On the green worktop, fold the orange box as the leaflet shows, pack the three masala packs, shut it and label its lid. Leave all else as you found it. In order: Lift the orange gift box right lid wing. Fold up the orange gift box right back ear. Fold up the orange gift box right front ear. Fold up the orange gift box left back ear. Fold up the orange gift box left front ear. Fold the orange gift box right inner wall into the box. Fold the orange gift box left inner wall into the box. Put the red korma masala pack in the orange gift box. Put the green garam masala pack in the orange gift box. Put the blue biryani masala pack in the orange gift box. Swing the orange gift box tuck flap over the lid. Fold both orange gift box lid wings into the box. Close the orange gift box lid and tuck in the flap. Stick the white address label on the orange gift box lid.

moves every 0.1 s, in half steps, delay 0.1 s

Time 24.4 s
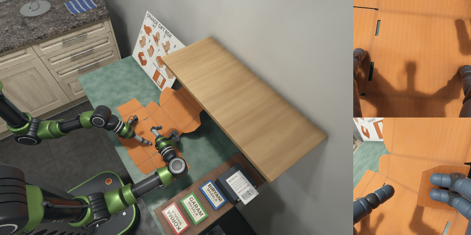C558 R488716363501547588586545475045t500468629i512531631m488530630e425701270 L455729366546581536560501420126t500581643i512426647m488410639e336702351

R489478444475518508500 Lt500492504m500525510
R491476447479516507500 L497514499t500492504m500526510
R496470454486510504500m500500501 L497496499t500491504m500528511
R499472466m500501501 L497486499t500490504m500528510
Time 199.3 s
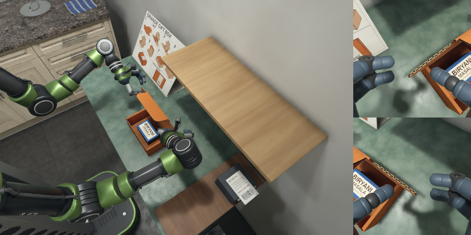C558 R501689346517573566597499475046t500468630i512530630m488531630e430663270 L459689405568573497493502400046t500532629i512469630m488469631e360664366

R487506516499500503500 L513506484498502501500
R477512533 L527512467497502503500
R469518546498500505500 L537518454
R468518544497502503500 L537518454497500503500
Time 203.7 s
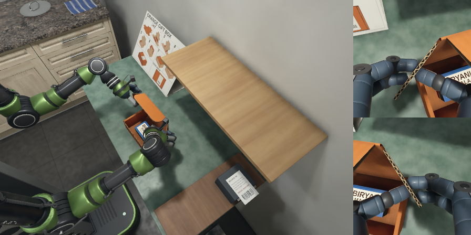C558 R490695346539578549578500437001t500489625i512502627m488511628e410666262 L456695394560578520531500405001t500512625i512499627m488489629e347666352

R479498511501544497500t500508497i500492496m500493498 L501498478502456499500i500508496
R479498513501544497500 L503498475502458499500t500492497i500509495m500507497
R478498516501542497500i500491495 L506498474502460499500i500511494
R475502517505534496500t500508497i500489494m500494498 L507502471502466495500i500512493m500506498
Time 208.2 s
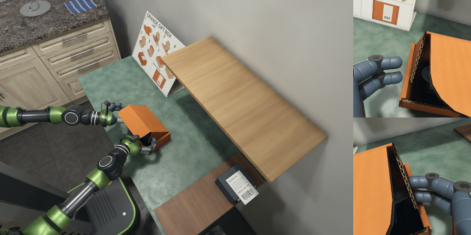C558 R475706345580541543544508411000t500490627i512503628m488508630e391661236 L440702381566545561570493429025t500522629i512479631m488481630e309659346

L446486568
L445480575
Rt500514491i500494497m500495495 L458478561t500485495
Ri500494498 Lt500492497
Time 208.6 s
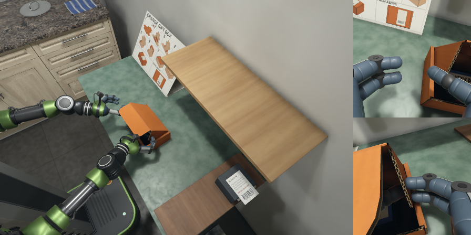C558 R475706345580541543544508411000t500486629i512500626m488506629e392662236 L430700392566545560570493429029t500526631i512479631m488480630e307656333

Ri500492498 L495496509
Rt500512492i500491496m500497498 Lt500501500
Ri500490494m500496498 Lt500501501
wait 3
L502502499
Rt500511493i500489492
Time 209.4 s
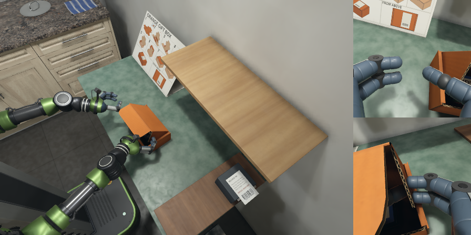C558 R475707345580541543544508411000t500488628i512501628m488506628e391662236 L429699394566545561570493429026t500522630i512479631m488480630e309655328

hold
hold
Rm500497499 L514488518489504505500
L526478537476506510500
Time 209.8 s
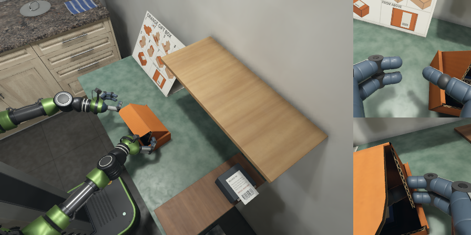C558 R475707345580541543544508411000t500488628i512501628m488506628e391662236 L429699394566545561570493429026t500522630i512479631m488480630e309655329

L544468542465508515500
Rt500511494i500488491 L557468528461510516500
L572466506463516516500
L586468488466520517500
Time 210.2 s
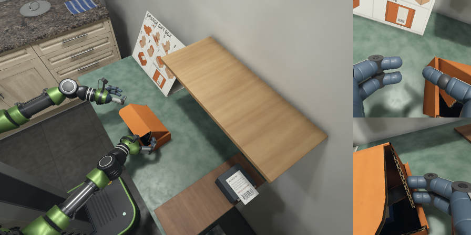C558 R475707345580541543544508411000t500488628i512501628m488506628e391662236 L434696399565556551568486428026t500522630i512479631m488480630e321660331

L593474469472524516500
Ri500487490 L598486454475526517500
L595498443478526520500
L591504433479524522500
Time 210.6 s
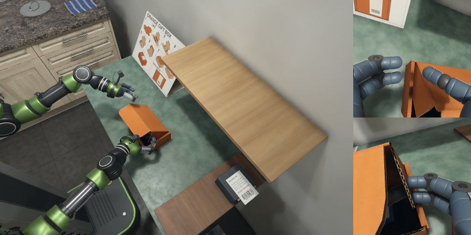C558 R475707345580541543544508411000t500488628i512501628m488506628e391661236 L452691395563572528559477423026t500522630i512479631m488480630e336665345

L583512428480520526500
Ri500487489m500498500 L573518426479516528500
L559522429480512530500
L549522436483510531500
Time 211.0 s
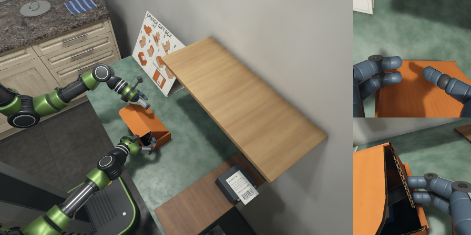C558 R475707345580541543544508411000t500488628i512501628m488506628e391661236 L465693385556582512553476419026t500522630i512479631m488480630e351666354

L536520446487504531500
Rt500510495i500486488 L526518454489500531500
L514514470494498522500
L504510483496500510500
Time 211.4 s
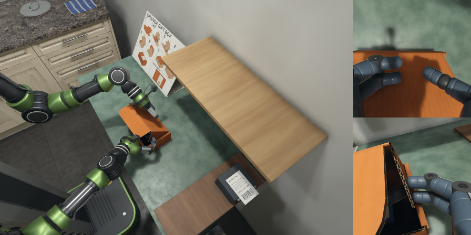C558 R475707345580541543544508411000t500488628i512501628m488506629e391661236 L474698373537593501555479419026t500522630i512479631m488480630e364664358

hold
hold
hold
Ri500486486
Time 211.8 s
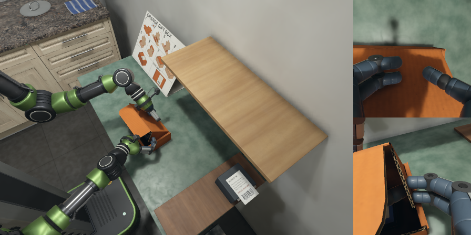C558 R475707345580541543544508411000t500488628i512501628m488506629e391661236 L475699371533595499556480420026t500522630i512479631m488480630e366664358

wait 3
L497498499
L496498500
hold
hold
Rt500509496i500485485
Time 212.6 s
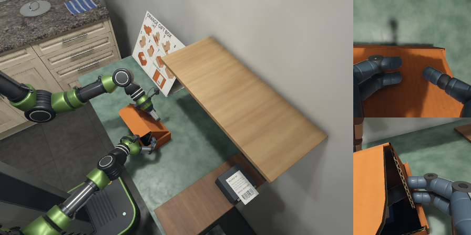C558 R475707345580541543544508411000t500488628i512501628m488506629e391661236 L474699371533594499556480419026t500522630i512479631m488480630e365664358

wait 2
Rt500505498i500492493m500499500
Rt500500499i500499500m500499500
Rt500499500i500501500m500502500
Rt500497500i500503500m500503500
Rt500497500i500504500m500504500
Rt500492500i500513501m500510501
Rt500492500i500516502m500512501
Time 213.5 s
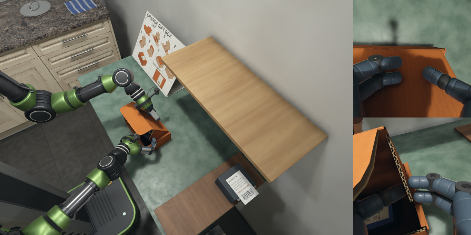C558 R476707345580541543544508411006t500484629i512504628m488509629e391662236 L475699371533594499556480419026t500522630i512479631m488480630e366664358

Rt500495500i500514502m500510501 Lm500499500
Rt500499501m500506501
Ri500504501
Lm500499501
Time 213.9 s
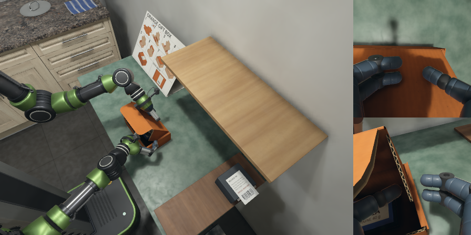C558 R475707345580541543544508411025t500478629i512520630m488520630e391661236 L474699371533594499556480419026t500522630i512479631m488479630e366664358

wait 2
R497498499
R495498498
R493496494
R487492490
R480488484
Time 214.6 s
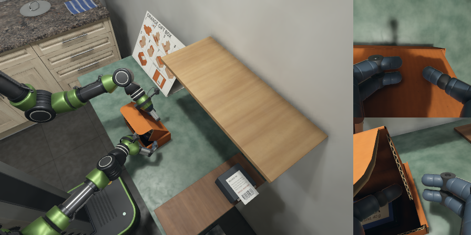C558 R475707344580541543544508411025t500478630i512520630m488521630e391661236 L474699371533595499556480419026t500522630i512479631m488479631e366664358

R477486471
R480484452
R496486434
R521490422
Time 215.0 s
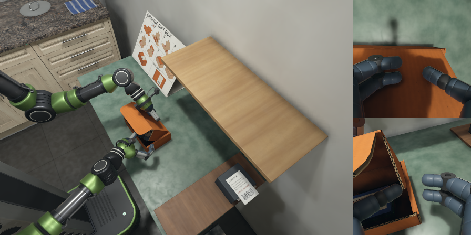C558 R472704338580541543544508411025t500478630i512520630m488521630e388659231 L474699371533595499556480419026t500522630i512479631m488479631e366664358

R542488415
R557480415
R548480430
R530486459
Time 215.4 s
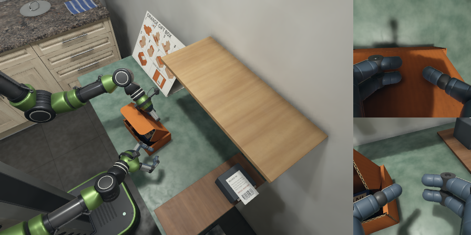C558 R479702324580541544544508411025t500478630i512520630m488521630e375657235 L474699371533594499556480419026t500522630i512479631m488479631e366664358

R510494483
Lm500500499
hold
hold
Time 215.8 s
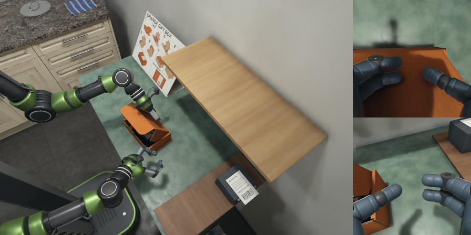C558 R482701320580541543544508411025t500478630i512520630m488521630e371657241 L474699371533594499556480419026t500522630i512479631m488479631e366664358

R475474508493490503500
R451450518487478505500
R432426529483470505500
R426418536484466504500
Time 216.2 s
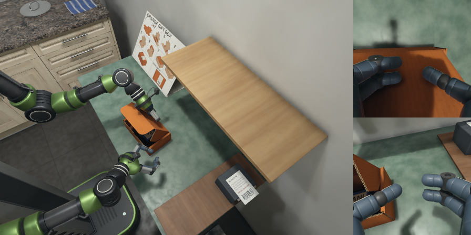C558 R477696323576544548551505414025t500478630i512520630m488521630e370656239 L474699371533594499556480419026t500522630i512479631m488479630e365664358

R424412547490464507500
R427410559493464509500 Lm500500501
R435414573499468513500
R443420585504470520500
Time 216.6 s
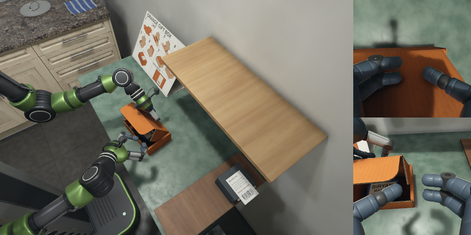C558 R464680332563551559568502427025t500478630i512521630m488521630e371655233 L474699371533594499556480419026t500522630i512479631m488479630e366664358

R452436598505474526500
R461454603504476531500
R474480602501480532500
R484502591496482532500
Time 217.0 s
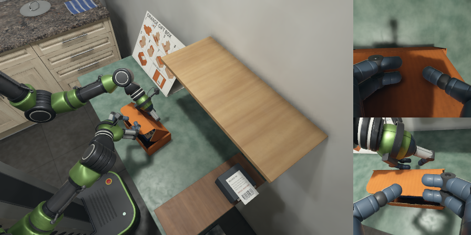C558 R456670349544558568577515438025t500478630i512521630m488521630e385660237 L474699371533594499556480419026t500522630i512479631m488479631e366664358

R494518574489484531500
R499524555487486525500
R501518532490490517500
R499510513
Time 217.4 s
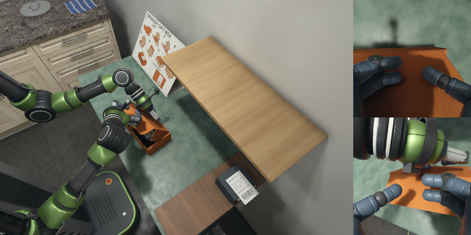C558 R454673362527568568579525444025t500478630i512521630m488521630e399665250 L474699371533594499556480419026t500522630i512479631m488479631e365664358

hold
hold
hold
R484524487 L504496498500494500500
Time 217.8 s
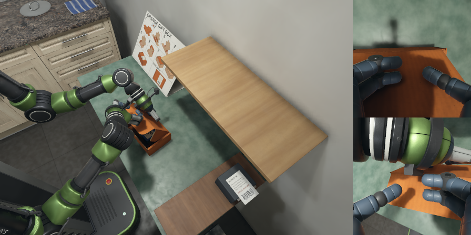C558 R454674363525570567579526444025t500478630i512521630m488521630e401666252 L474699371533594499556480419026t500522630i512479631m488479631e365664358

R471552478 L507494497500488500500m500501499
R470580476 L505494496
R480588483 L498496494m500500499
R491578493 L494500496
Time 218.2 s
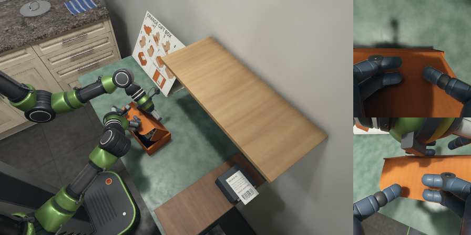C558 R451684360525570567579526444025t500478630i512521630m488521630e397665247 L475699371533595501560480422026t500522630i512479631m488480630e366664358

R497562499 L494502496500498500500
R502548504 L494502496m500500501
R503542503 L493502494
R501540502 L491502493
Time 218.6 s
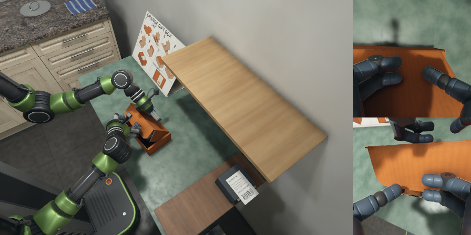C558 R450695360525570567579526444025t500478630i512520630m488521630e395664245 L475699370532595501560480423026t500522630i512479631m488479630e365664358

R501540502 L490504491
R501528502i500501501 L491504493
hold
Ri500502501
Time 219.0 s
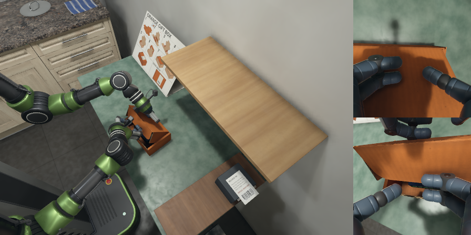C558 R451701360525570567579525444025t500478630i512520630m488521630e396664246 L473700369533595501560480423026t500522630i512479631m488479631e363664357

hold
Lm500499499
R500502500 L497500497
R497512497 L493504494
R493522494i500503501 L488506492
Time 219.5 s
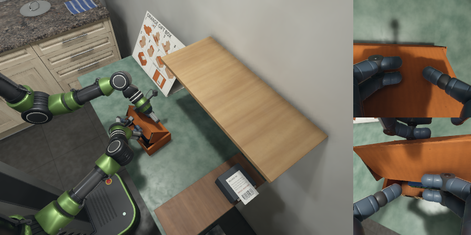C558 R451701360525570567579525444025t500478630i512520630m488521630e396664246 L473700369532595501560480423026t500522630i512479631m488479630e363664357

R491528493 L485510489
R489530494 L484512487m500499501
R488530492 L483516485
R487526490 L480520484
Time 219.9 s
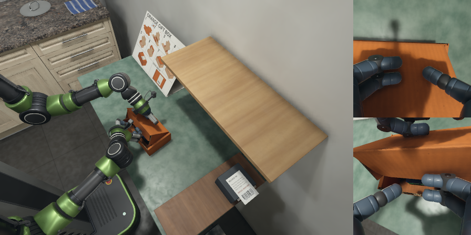C558 R450706359525570567579526444025t500478630i512521630m488521630e395664245 L472701367533595501560480423026t500522630i512479631m488479630e361665356

R486518488i500502501 L480522484
R486508488 L483522485m500499502
R490502491i500501501 L486516488
Lm500498502
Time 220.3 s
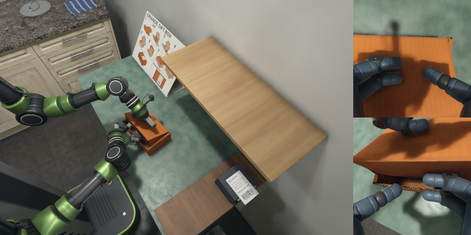C558 R447710357525570567579526444026t500478630i512522631m488521630e394663243 L469704365533595501560480423026t500522630i512479631m488480629e358665355

Ri500500501 Lm500498502
hold
Lm500497503
Ri500499500 L494506496
L490512491500498500500
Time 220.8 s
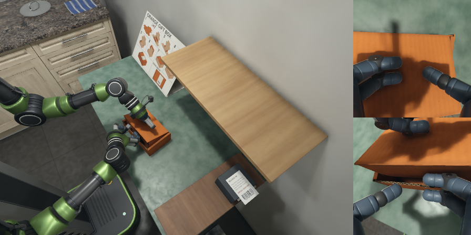C558 R447710356525570567579526444026t500478630i512522631m488521630e393663242 L469705365532595501560480423026t500522630i512479631m488480630e357665355

R500494500 L486520487500496500500
R492484486 L480526483m500497502
R486474471 L479530481m500496502
R480466458 L480532483
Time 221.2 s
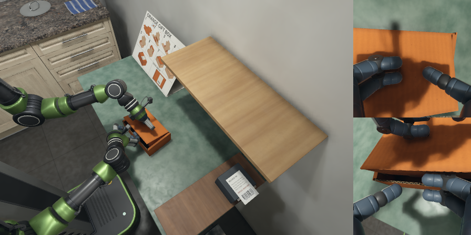C558 R446710355525570567579526444025t500478630i512521631m488521630e392663241 L468707364532595502561481423026t500522630i512479631m488480630e355666354

R477468455 L484528487499498498500
R482478468 L487518490m500497502
R489488485i500500499 L491514493
L494508496
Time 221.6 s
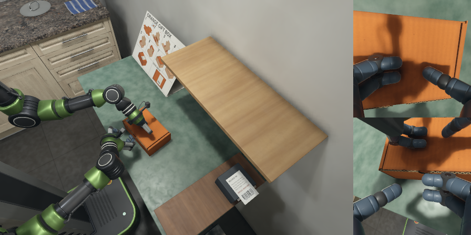C558 R443704349525570567579526444025t500478630i512521631m488521630e387661236 L465711361532595502562480424027t500522630i512479631m488478631e352666353

L497500499m500499501
L497482499
L497464499m500499501
L499464498m500500499
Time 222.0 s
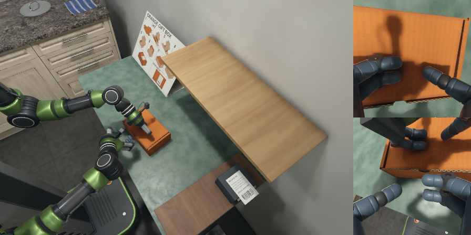C558 R443704348525570567579526444025t500478630i512521630m488521630e387660236 L464712361532595502562480424027t500522630i512479631m488477632e351666353

L497478499m500502499
Lm500502499
Lm500501499
hold
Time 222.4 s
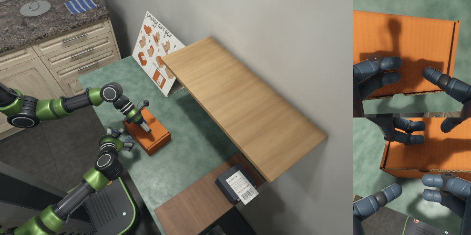C558 R443704348525570567579526444025t500478630i512521630m488521630e387660236 L464707361533595502562480424026t500522630i512479631m488478631e351666353

R503500501499498498500 L498498501
R525496507503496486500 L500492511
R551492518505492472500 L499486524
R570488522508488462500 L499480533
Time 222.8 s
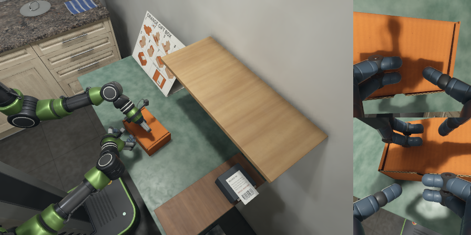C558 R445704349527568568581523446025t500478630i512521630m488521630e387661237 L464706362533595502562480424026t500522630i512479631m488479631e351666353

R578486526510486457500 L498480538502498499500
R581484522510486457500 L497478540503498501500
R580480520509486455500 L496476543
R579478519507486456500 L494472544
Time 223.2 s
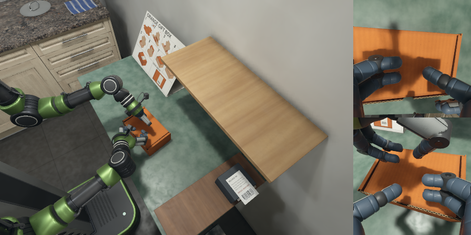C558 R460701354537555575589504454025t500478630i512521630m488521630e391663244 L464703368533595503562481424026t500522630i512479631m488479631e353666354

R579476517507484456500 L493472546
R577474513507484456500 L492472547503498501500
R576474511507484456500 L492474547
R575474508506484456500 L490474548
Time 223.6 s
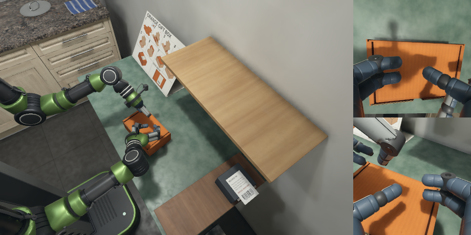C558 R474697357542540581591481462025t500478630i512521630m488521630e397665252 L463698377532595504563482424026t500522630i512479631m488479631e355665356

R573472504506484456500 L490472548503500501500
R572470500506484456500 L487472547504500500500
R571468498505484455500 L487474547
R569468495505482455500 L485474546503498501500
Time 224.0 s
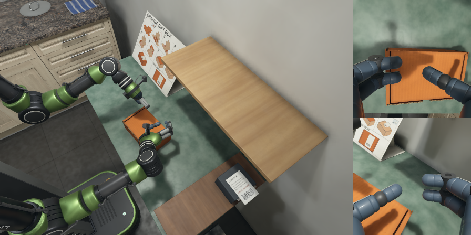C558 R487691358542526587586459470025t500478630i512521630m488521630e404666258 L461694385532595505563483424026t500522630i512479631m488479631e358665358

R568468491503482455500 L485474546503498501500
R564468486504482457500 L483474546
R563466484504482457500 L480474545503500501500
R561466479504480457500 L479474543504500500500
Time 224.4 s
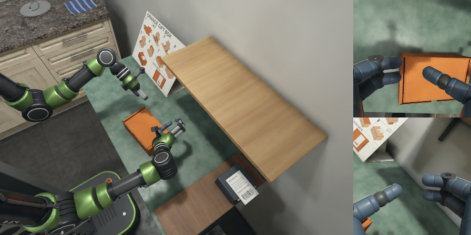C558 R499686357537512592575437478025t500478630i512521630m488521630e413666263 L459689394532595507564484425026t500522630i512479631m488479631e359665360

R559468475502480458500 L477474544505498502500
R557468471501480456500 L477474544
R554468469501480456500 L477474544503498503500
R552468463502478458500 L475474543
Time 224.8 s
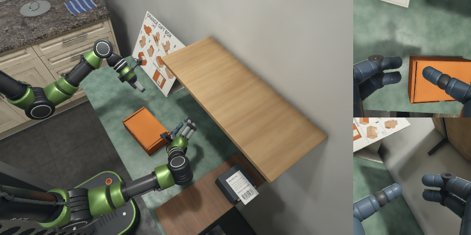C558 R510680353527502596558420485025t500478630i512521630m488521630e422665266 L455685402531595509564486425026t500522630i512479631m488479631e361664362

R550468459500478459500 L474476541503500503500
R548468454500478459500 L472476542504500500500
R546468450500478459500 L471476540504500500500
R543468443500476459500 L471476538505500502500
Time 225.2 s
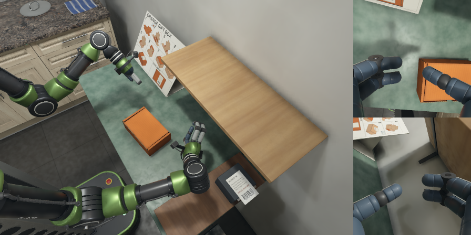C558 R519674345513496599537407491025t500478630i512521630m488521630e433662267 L451681410530595511564488424026t500522630i512479631m488479631e362664365

R542470439500476459500 L474478535
R537472434498476460500 L475480532
R536472431498476460500 L476482530503498501500
R534470425498474460500 L477482527503498501500
